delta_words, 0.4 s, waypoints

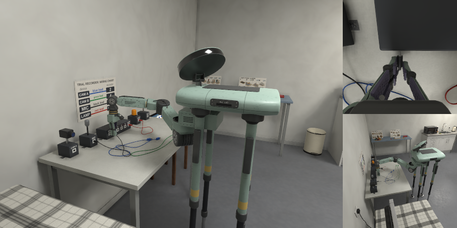R -414 544 1502, 0 100 0, 39 0 92, 13. Base. Camera 598, 0 25 97, 100 -2 0

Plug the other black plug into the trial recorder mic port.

R left 20 away 8 tipleft 1 close 6 B500500500
